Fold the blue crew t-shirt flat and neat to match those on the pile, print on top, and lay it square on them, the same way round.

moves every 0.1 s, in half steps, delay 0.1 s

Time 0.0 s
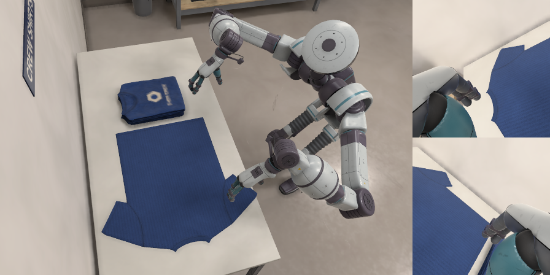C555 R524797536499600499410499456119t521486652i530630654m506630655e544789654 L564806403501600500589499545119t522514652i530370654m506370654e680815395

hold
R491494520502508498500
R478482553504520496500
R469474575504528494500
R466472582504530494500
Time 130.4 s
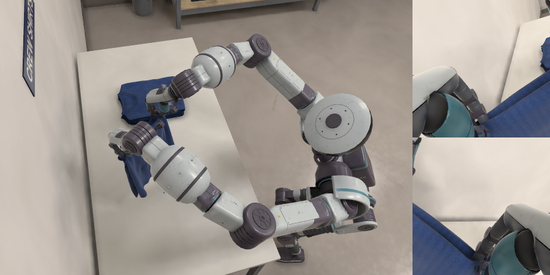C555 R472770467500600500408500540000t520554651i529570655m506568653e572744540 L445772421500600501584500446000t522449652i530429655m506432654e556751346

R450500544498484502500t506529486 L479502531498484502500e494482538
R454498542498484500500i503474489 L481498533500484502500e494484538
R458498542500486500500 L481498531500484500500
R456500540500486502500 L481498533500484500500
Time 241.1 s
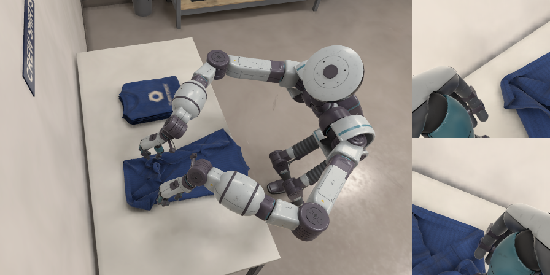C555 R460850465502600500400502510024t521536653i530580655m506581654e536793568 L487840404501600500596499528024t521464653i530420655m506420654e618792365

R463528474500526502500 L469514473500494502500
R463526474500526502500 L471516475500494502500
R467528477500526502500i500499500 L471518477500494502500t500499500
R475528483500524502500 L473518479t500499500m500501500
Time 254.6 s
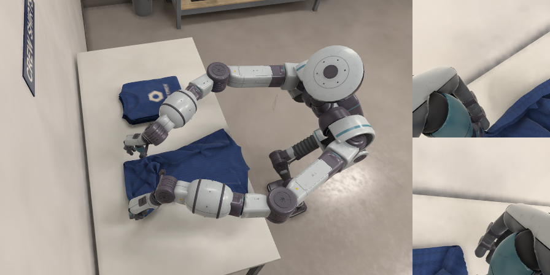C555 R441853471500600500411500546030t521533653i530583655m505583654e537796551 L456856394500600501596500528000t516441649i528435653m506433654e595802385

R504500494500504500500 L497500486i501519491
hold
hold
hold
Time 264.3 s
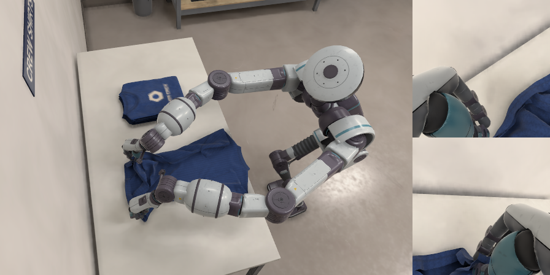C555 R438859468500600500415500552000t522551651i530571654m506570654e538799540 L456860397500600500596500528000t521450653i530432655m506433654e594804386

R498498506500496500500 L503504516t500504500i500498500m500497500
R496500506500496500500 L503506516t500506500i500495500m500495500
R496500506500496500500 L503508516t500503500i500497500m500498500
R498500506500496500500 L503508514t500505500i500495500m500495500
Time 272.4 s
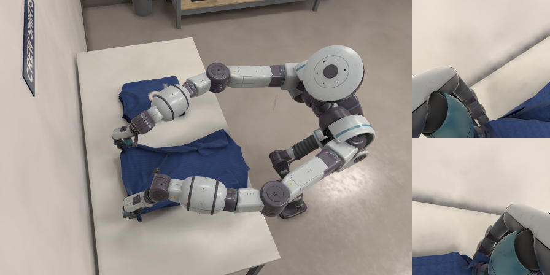C555 R424855482501600500404501529000t522551651i530571654m506570654e536798552 L450857396500600500596500528000t523450652i529430654m506429654e589803392

R473500513500496502500 L487498489
R471500513500496500500 L486498491
R471500515500496500500 L487498489
R474498511 L487498489
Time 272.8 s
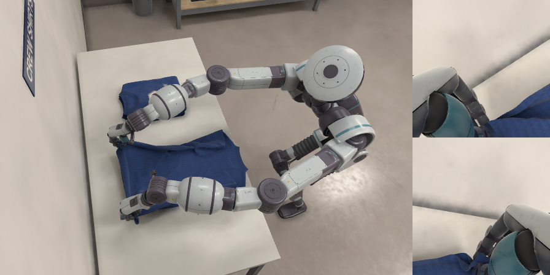C555 R418855485500600500404500527000t522551651i530571654m506570653e537799548 L447857393500600500596499528000t523450652i529430654m506429654e587803396

R476500511500496502500 L490498490
R480500509500496502500 L490498492498500502500
R484500509 L492498492
R490500504
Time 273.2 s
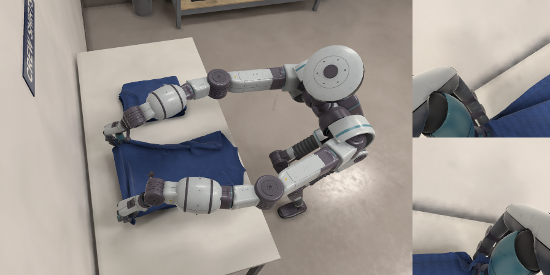C555 R413855488500600500403500524000t522551651i530571654m506570653e538800543 L445856391500600500596500528000t523450652i529430654m506429654e584804399

hold
hold
hold
hold
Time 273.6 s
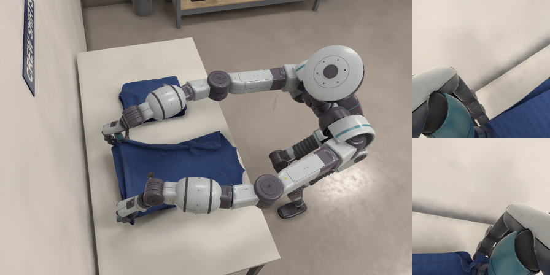C555 R412855488500600500403500524000t522551651i530571654m506570653e538801541 L444856391499600500596501528000t523450652i529430654m506429654e584804400

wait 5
R502498502 L502500500
R506498504 L506500502 B503500500
R510500506500498500500 L512500505 B506501500
R514502509 L514500507 B509501500
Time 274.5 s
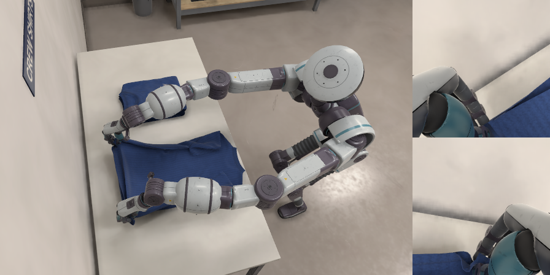C555 R413855488500600500403500524000t522551651i530571654m506570653e537800543 L444856391499600500596501528000t523450652i529430654m506429654e584804399

R518504509 L518504507 B511501500
R523502511 L522500509e521492469 B513502501
R527502513 L527500513e525490467 B515502501
R527500513 L527498511502500498500 B515502500
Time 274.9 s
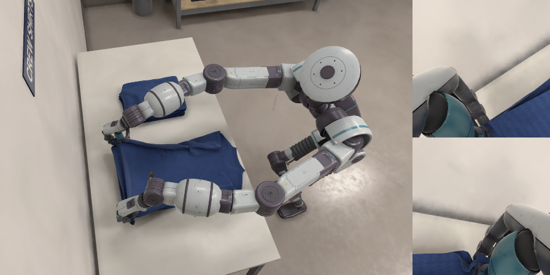C555 R412855488499600500403499523000t522551651i530571654m506570653e532799552 L444856391499600499596501528000t523450652i529430654m506429654e585803391

R525498513 L525502511 B514501500
R521500513 L521500511 B512501500
R518498509 L518498509 B510501500
R514498505 L514498505 B507501500
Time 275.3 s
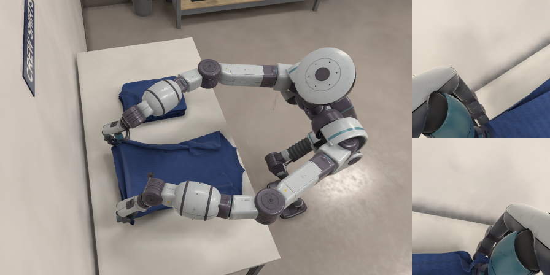C555 R412855488499600500403499523000t522551651i530571654m506570653e526799559 L444856390500600500596500528000t523450652i529430654m506429654e583802383

L508500502500500500500
L504500500
hold
hold
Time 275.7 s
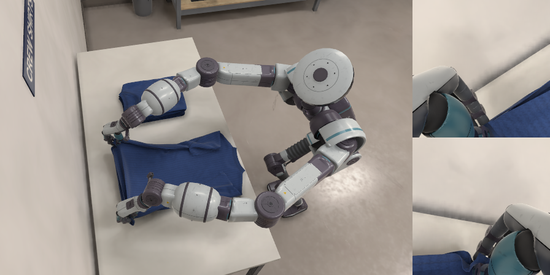C555 R412855488500600500403500523000t522551651i530571654m506570653e524798561 L444856390500600500596500528000t523450652i529430654m506429654e583802380

hold
hold
hold
R500510500 L500510500
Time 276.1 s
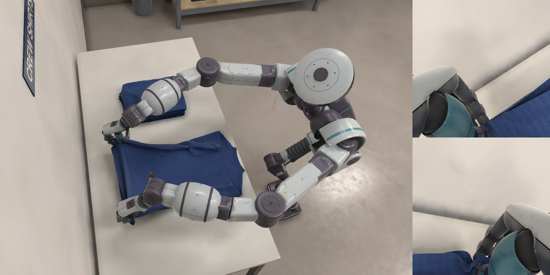C555 R412855488500600500403500523000t522551651i530571654m506570653e524798561 L444856391500600500596500528000t523450652i529430654m506429654e583802380

R498520502 L498520500
R496530502 L496532498
R494536500 L494536496
R496540500 L494538496
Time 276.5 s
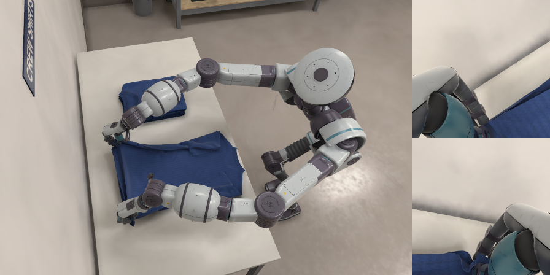C555 R412858488500600500403500523000t522551651i530571654m506570653e524800561 L444860390500600500596500528000t523450652i529430654m506429654e583804381

R496540500 L494538498
R496536502 L496540498
R496536502500502500500 L496536498
R496532502 L496532498e498510504
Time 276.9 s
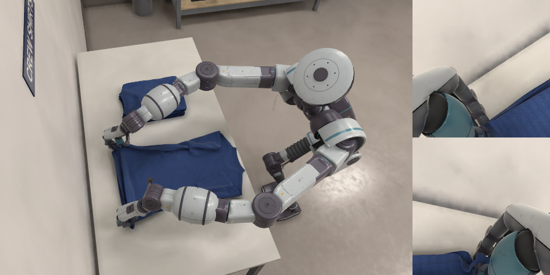C555 R411866488500600500403500523000t522551651i530571654m506570653e524804559 L443868390500600500596500528000t523450652i529430654m506429654e582809382

R496526500 L496526498
R498514500 L498514498
L500506500
hold
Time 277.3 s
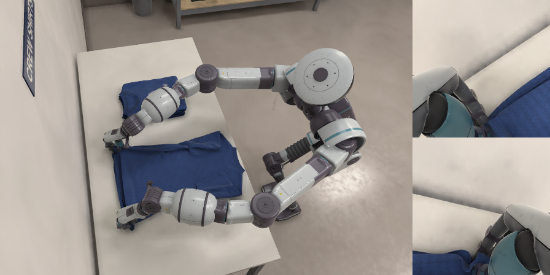C555 R410872488500600500403500524000t522551651i530571654m506570653e524807558 L442873390500600500596500528000t523450652i529430654m506429654e581811383

hold
hold
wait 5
R500506500t501512496i500491497m500497499 L500504498
R498510500t501516494i500489496m500496498 L500506498
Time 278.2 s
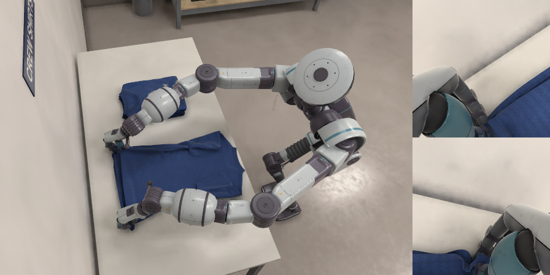C555 R410872488500600500403500524000t522551651i530571654m506570653e524807558 L442873390500600500596500528000t523450652i529430654m506429654e581811383

Rt501510497i500492498m500498499 L498508498t501489496i500510496m500505498
R494502500t500499500i499498500m500502501 L496506498t499499500i501503499m500501500
R494500502t499489502i499505501m500508502 L494504498t499510502i501494501m500495501
R494502502t499492502i500502501m500504502 L494504498t499508502i501497501m500497501
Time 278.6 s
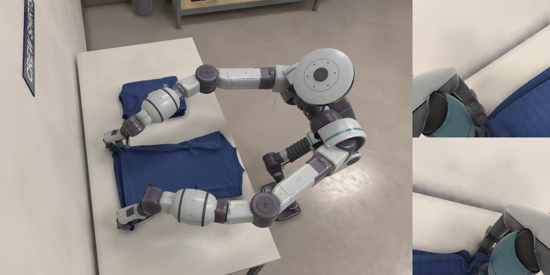C555 R410873489500600500403500524000t522551652i530571654m506569653e524808558 L442874389500600500596500528000t523450652i529430654m506429654e581811383

R494502500t499489501i500505500m500505500 L492504498t499511501i500493501m500493501
R494502500t499495501i500501500m500501500 L494502498t499503500i500497500m500496501
R494502500t500492500i500504500m500504500 L494502498t500503500i500493500m500493501
R492502502t500496500i500501500m500501500 L494502498t501500500i500496500m500496501
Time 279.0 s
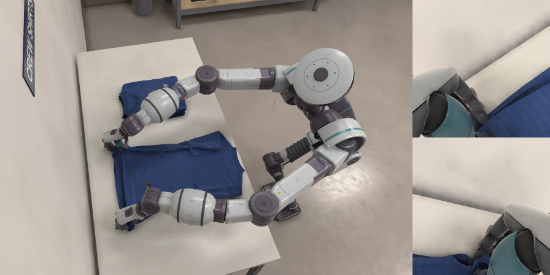C555 R409873489500600500403500524016t521540653i530575654m506575654e524808556 L441874389500600500596500528016t521461653i530425655m506424654e580811385

R492502502t500493500i500504500m500504500 L492502500t500504500i500493500m500493501
R494502502t500497500i500502500m500502500 L492502500t500502500i500496500
R494502502t500495499i500505500m500505500 L492502498t500505500i500494500m500492500
R494502500t500497499i500502500m500502500 L494502498t500502500m500495500
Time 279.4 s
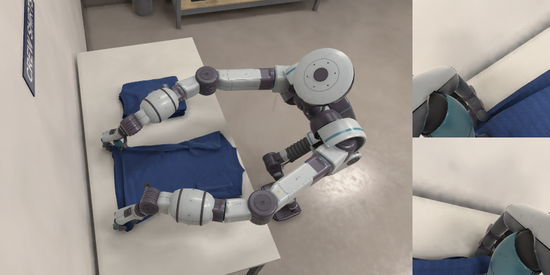C555 R407873489500600500403500523025t521533653i530579655m506579655e524808555 L439874389500600500596500528024t521463653i530418654m506419655e579811386

R494502500t500495499i500505500m500505500 L494502498t500505500i500494500m500492500
R494502500t500497500i500503500m500503500 L494502496t500503500m500495500
R492500500t500494500i500506500m500506500 L494502496t500506500i500494500m500493500
R492500500i500503500m500503500 L494502498t500504500
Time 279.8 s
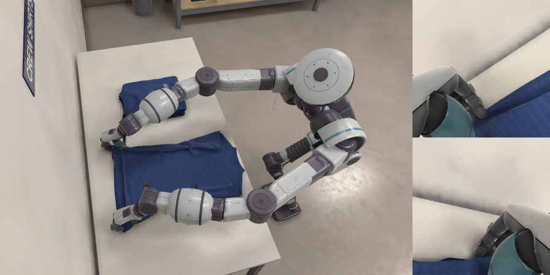C555 R406873490500600500403500524035t521529652i530584655m506584655e524808554 L438874388500600500596500528035t521468653i530412654m506412654e578812388

R494502500t500494500i500506500m500506500 L494502500t500506500i499494500m500493501
R494502500t500499501i500503500m500503500 L494500498m500497501
R494500502t500497501i500506500m500505500 L494500498t501507500i500493500
R494500502t500499501m500503500 L494502498i500495500m500502500
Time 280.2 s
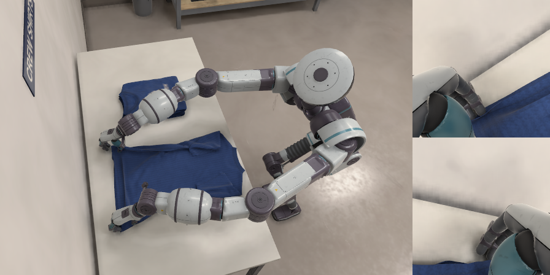C555 R405873490500600500403500524046t521523653i530589654m506590655e524808552 L437874388500600500596500528047t521473653i529407654m506405655e577812389

R494502502t501496500i500505500m500505500 L494502498t500506500m500498499
R494502500t501499500i500501500m500501500 L494500498t500503500i500502500m500499499
R494502500t501496500i500503500m500504500 L494500498t500506500i500499500m500495500
R494502500t500498500i500502500m500502500 L494500498t500502500i501500500m500498500
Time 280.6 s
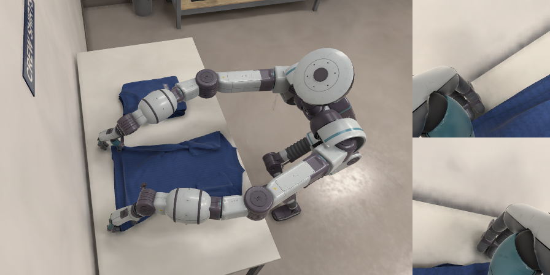C555 R404873490500600500403500524055t521519653i530594655m506594655e524809551 L436874387500600500596500528056t521480653i529402654m506404654e575812391

R494500500t500495500i500505500m500505500 L494502498t500504500i500496500m500495500
R494498500t500498500i500502500m500501500 L494500498t500501500i500499500m500499500
R496480500t501496499i500504500m500504500 L496490500t500503500i500497500m500497500
R498462500t501498499i500501500m500501500 L498478500t500501500i500500501m500501500
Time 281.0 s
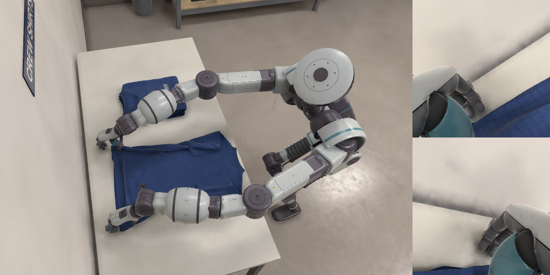C555 R403873490500600500403500524062t521516653i530598654m505598655e525809549 L435874387500600500596500528063t521483653i530400654m506400654e574812393

R500450502500496500500t500501500 L500468498t501500500
R502454500500492500500t500503501i500498500m500498500 L502466498t500497500i500502500
R502460498500486500500t500504500 L500466500
R504468494500480500500t500510499i500495499m500497499 L500470502t500491499i500505499m500502500e500478498
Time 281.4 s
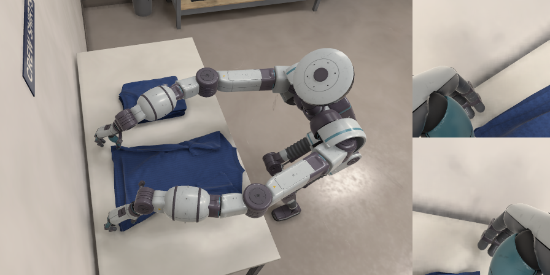C555 R402864490500600500402500521063t522515653i530599655m505599655e524805550 L434868387500600500596500528063t522484653i530400655m506401654e574810393

R510474492500476500500t499502500i500497500m500497500 L500470506500502500500t500498500i500503500m500503500
R514472489500474500500t499503500i500496500m500496500 L502470508t500499500m500501500
R519472483498472500500t500502500i500499500m500499500 L507470516500502500500t500492500i500506500m500503500
R523474481498472500500t501509499i500495499m500498499 L509472520500502500500t500498500i500503500
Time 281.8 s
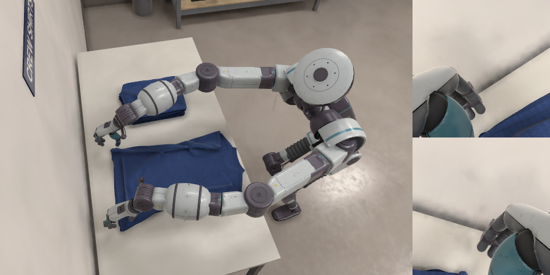C555 R404858489500600501400500505054t521521653i530595654m506595654e524802556 L435862388500600500596500528055t521479653i530404655m506403654e575806392

R527480477498472498500t500501500i500498500m500497500 L509474528500504500500t500497500i500504500m500505500
R529482473500474498500t500502501i500497501m500496501 L511476530t500498500i500504500m500504500
R533486469500474498500t499502501i500498501m500496501 L511478534502502498500m500504500
R535488468498476500500i500496500m500495500 L512480536502502498500t500497500i500504500m500504500
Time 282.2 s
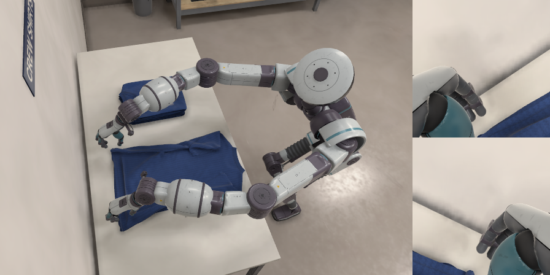C555 R409853484500600501401500485047t522525653i530591654m506592655e524800562 L437857393500600499597501526045t522474653i530410655m506408654e577803389

R533492473498478500500t500501500i500498500m500498500 L512486538500504500500t500497500i500503500m500504500
R533496473500480498500t500506499i500496499m500497499 L514490535t500497500i500504500m500504500
R531500471500482498500t500501500i500499500m500498500 L511492532t500497500i500503500m500504500e506488492
R525500475500484498500t500504500i500496500m500495500 L509494526t500499500i501500500m500501500
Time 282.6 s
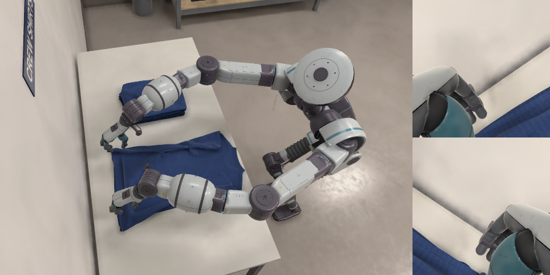C555 R416851477500600501405500469039t521529653i530587654m506588655e524800566 L439853401500600499597501524037t522471653i530414655m506413654e578802387

R515500487t500504499i500498500m500499500 L507496516t500494499i500504499m500501500
Rt501514497i500492498m500496498 Lt499500500i500501500
R500500500498500500500t500501500i500499500m500499500 Lt500499500
Rt500502500i500498500m500498500 Lt501492498i500505499m500503499
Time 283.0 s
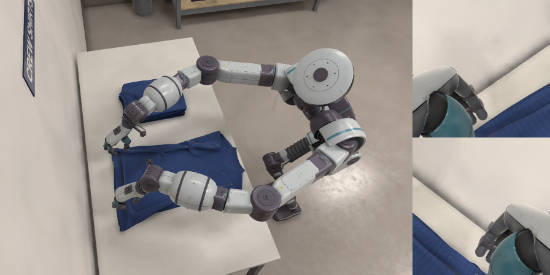C555 R420851474500600501408500462027t522536652i530583654m506584654e524800567 L441852404500600500597501524030t522467653i530418654m506415654e579800386

Rt499494502i500503501m500501501 Lt500500501i500499500m500501500
R500502500i500501501 L498502500t500499500i500501500
R498510500 L498510498t499504501i500497501m500500501
R496520500t500499500 L496522498
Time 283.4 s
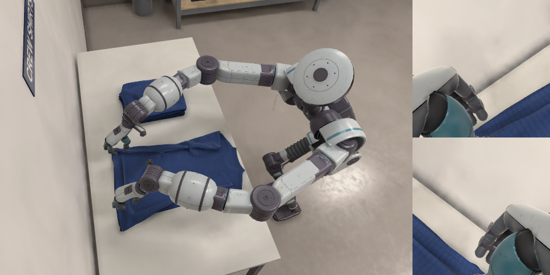C555 R420851474500600500408500462029t521534653i530583654m506583654e524801567 L441852404500600500597500524028t522465653i530418654m506416654e579800386

R496530500 L496530498
R494536498 L494536500
R494540498 L494538498
R494542498 L494542498
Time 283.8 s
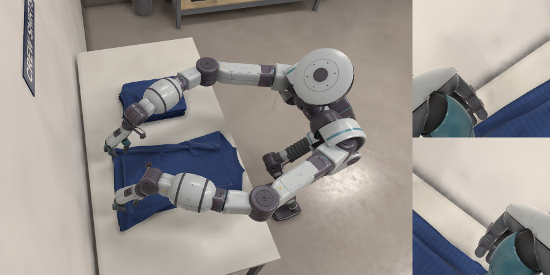C555 R419857474500600500408500462030t521533653i530583655m506584654e524803566 L440858404500600500597500524030t521467653i530417655m506416655e578803387

R494542498 L494542498e496516506
R496540496 L494542498e492514508
R496540496 L494540498
R494538498 L496538500
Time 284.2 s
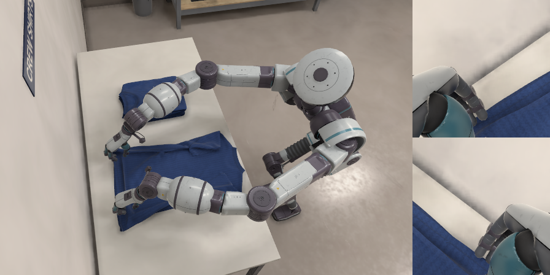C555 R418865473500600500408500462030t521533653i530583655m506584654e524807565 L438866404500600500597500524030t521467653i530417655m506416655e577807388

R494532500 L496532498
R496526500 L496526498
R498514500 L498516498
hold
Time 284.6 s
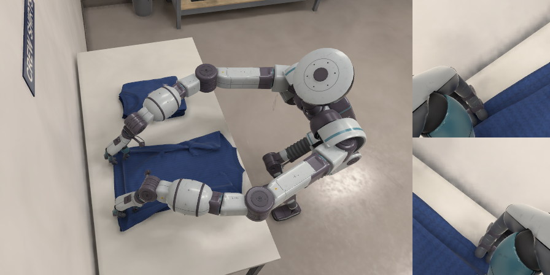C555 R417872473500600500408500462030t521533653i530583655m506584654e524811563 L438874403500600500597500524030t521467653i530417655m506416655e576811390

hold
R500504500
hold
R500502500
hold
Rm500499500
R500504500 L500504500
R500506500i500501499
hold
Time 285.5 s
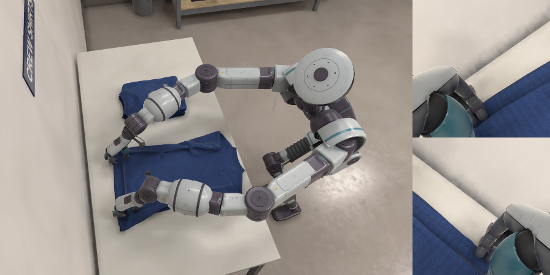C555 R417873473500600500408500462030t521533653i530583655m506583654e524811563 L438874403500600500597500524030t521467653i530417655m506417655e576811390

hold
hold
R496504498t501497500i500502501m500503500 L496504500t500502501i500498500m500498500
R494504498t501496500i500503501 L494504498
R494504498t501493500i500506501m500507500 L492506498t501506500i500494500m500494500
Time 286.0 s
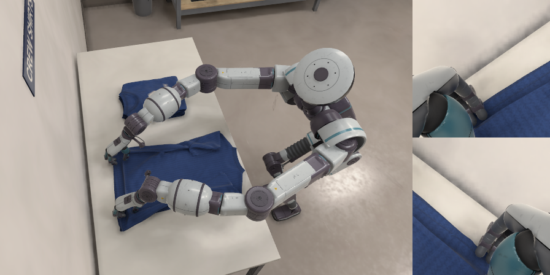C555 R417873473500600500408500462032t521532653i530584654m506584654e524811562 L437874404500600500597500524032t521468654i530416655m506416654e576811390

R494504496t500496500i500504500m500504500 L494506498t501502500i500497500m500498500
R494504496t500494500i500507500m501507500 L492506498t500505500i500495500m500495500
R494504496m501504500 L492504498m500497500
R492504496t500493500i500509501m500507501 L492504498t500507500i501493500m500493500
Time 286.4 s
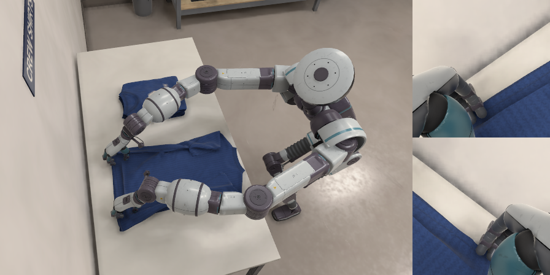C555 R416873473500600500408500462043t522526653i530589654m506591654e524812561 L436874403500600500597500524040t521472654i530412654m506412654e575812392

R492504496 L492506498t500504499i501496499m500496500
R494504496t500492500i500510500m500508500 L492506498t500506499i500494499m500494500
R494504496t500497500i500507500m500505500 L492504498i500495500m500495500
R492504496t500497500i500509500m500507500 L492504498t501508500i500492501m500492501
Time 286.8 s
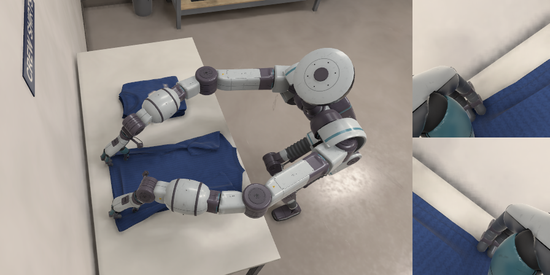C555 R415873472500600500408500462058t521519653i530597655m506597654e524812559 L435874403500600500597500524052t521478653i530405654m506406654e574812393

R492504496t500498500 L494504498t501507500m500493500
R494504496t500495500i500508499m500507500 L494504500t501510500i500492500m500491500
R494504496t500495500 L492504500t500507500
R494504496t500493500i500506499m500506500 L492504500t500509500i499492500m500491501
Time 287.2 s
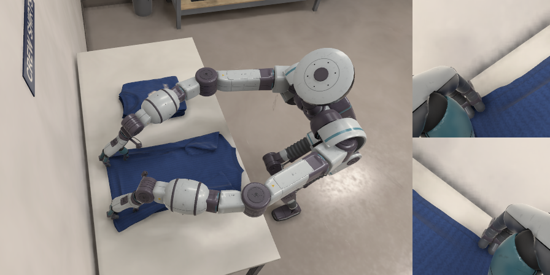C555 R413873472500600500408500462068t521516653i530605654m506604654e524812557 L434874402500600500597500524067t522485653i530398654m506398654e573812394

R494504496t500494500i500504500 L492504498
R494504496t500493500i500505500m499506500 L494504498t500509500i499493500m500492500
R492500496t500496500i501502501m499503501 L494502498t500505500i500497500m500495500
R494482498t500501500i500500501 L496494498t500497500
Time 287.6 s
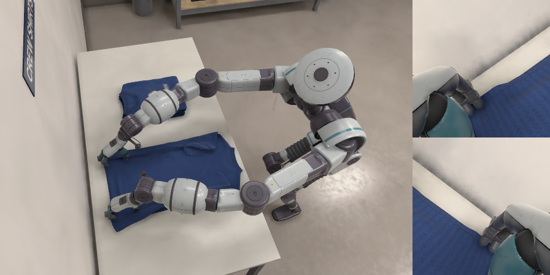C555 R412873471500600500408500462079t521509653i530609654m506608654e524812555 L433874402500600500597500524083t522494653i529390654m506391654e572812396

R498460498t500511500i500492501m500496500 L498484500t500485500i500508500m500505500
R500446500t501520499i499486500m501492499 L500474500t501476499i500514500m500509500
R502450500t501518498i500487499 L500468500t501475498i500516500m500510500
R504460500t500496500i500501500m500500501 L500466500t501480497i500515499m500510499e500478498
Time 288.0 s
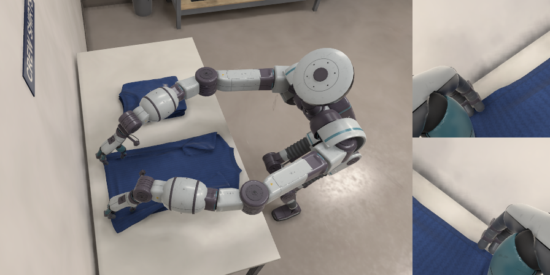C555 R412865471500600500408500462058t522523653i530599655m506604654e524809555 L432871402500600500597500524056t522475652i529401654m506397654e572811397

R508466500500502500500t499491501i500503500m500497501 L500468500t499512501i500497500m500503500e498478498
R516470503500504500500i500502500 L500470498e500482498
R526470503t500499500i500498500m500499500 L502468500t499512502i500497501m500502501e504484496
R538472504500502500500i500498500m500497499 L506468500t500504500i500499500m500500501e506484492
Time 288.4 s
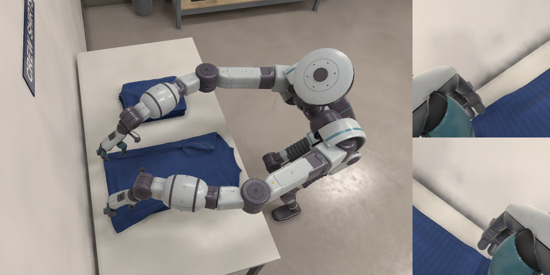C555 R414858471499600500407499464062t521518653i530599654m506600655e524805558 L432864402500600500597500524058t522480653i529402655m506402654e572807396

R546470504500504498500t500504500m500498499 L510468498500498500500t500499500i500501500m500501500
R556474504t501511499i500494499m500496499 L516470495i500501500m500501500
R566474503502502498500t500502500i500497500m500498500 L518470493t500498500m500502500
R578476507502504498500t500499500i500499500m500500501 L522470493502498500500t500497500i500502500m500501500
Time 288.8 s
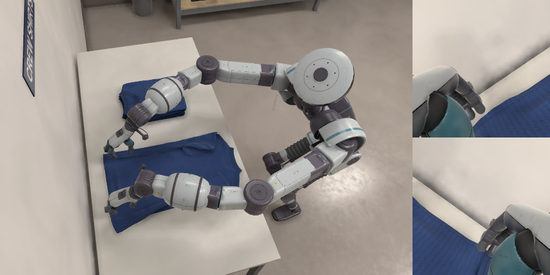C555 R424852472499600500406499465051t522525653i530595654m506598654e524801568 L434857401500600500597500525056t522480653i529404655m506404655e574804393

R586478506t500503500i500497500m500498500 L526472493t500491499i500505499m500503499
R596484508500502498500t500499500i500499500m500499500 L532474491500498498500t500498500i500503500m500503500
R602484507500502498500t500502500i500497500m500496500 L534476489t500498500i500503500m500502500
R608488507500504498500m500496500 L534476489500498500500t500491499i500507499m500504499
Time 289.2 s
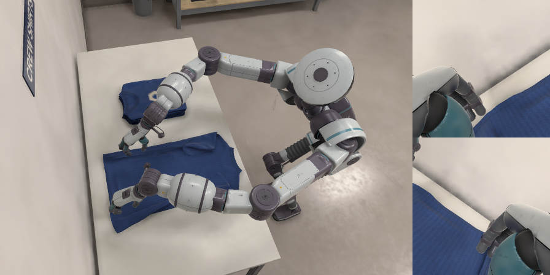C555 R443848473499600500405499468050t522524653i530593654m506596654e526797581 L440852400500600500596500526047t522475653i529408654m506407654e578801387

R610490507t500503500i500497500m500495500e512482550 L536478488t500499500i501502500m500502500e530482465
R613492509502502496500t500501500i500499500m500499500 L536482488t500501500i500501500
R613492509502502496500t500506500i500496500m500499500 L536484488502498498500t500497500i500503500m500502500
R608498507t499499500i500500501m500499500 L536488488t500500501i500501500m500502500
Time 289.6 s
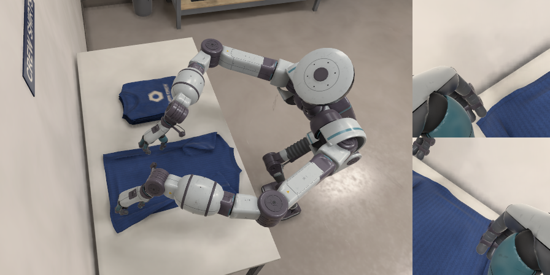C555 R466845474499600500405499470045t522526653i530590654m506592654e529794592 L447847397499600500596501527042t522472653i530411654m506409654e585798379

R602498507502502498500t499502500i500497500m500495500 L534490489t500499500m500501500
R594498506t500502500i500497500 L530492491500500500500t500492499i500505500m500503500
R580500504502502498500t500501500i500498500m500501500 L526494491t500499500i500501500m500502500
R548500502t501508499i500494499m500499500e502490504 L514496495t500498500i500501500
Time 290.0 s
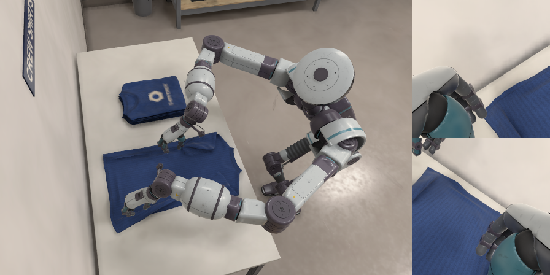C555 R487845475499600500404499471038t521529653i530587654m506588654e531793598 L454845395500600500596500528032t522467652i530415654m506412654e590797373

Rt500501500i500499500m500498500 Lt500504501i500498501m500501501
Rt500505499i500496499
Rt499497500i500502500 Lm500501500
R502500498500500498500 L500500500500498500500t500501500
